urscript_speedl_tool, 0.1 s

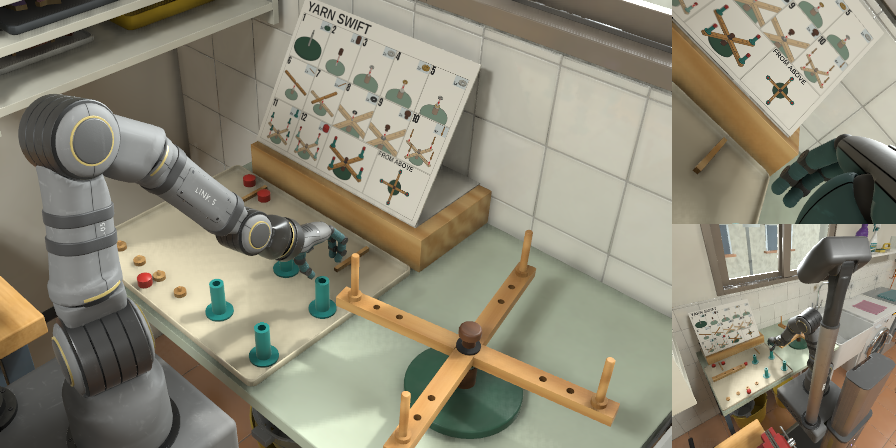R -24 884 1047, 20 96 17, 74 -26 62, 38, tips 12 14 105, 18 65 106, 4 64 106. Base. Camera 991, 0 61 79, 100 0 0

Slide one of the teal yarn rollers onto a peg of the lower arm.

speedl(in_tool([0.006, -0.028, 0.077, 0.00, 0.00, 0.00]), a=5)
rq_move(136)
set_thumb([0.000, 0.000, 0.000])
set_index([0.000, 0.000, 0.000])
set_middle([0.000, 0.000, 0.000])
set_base([0.000, 0.000, 0.00])
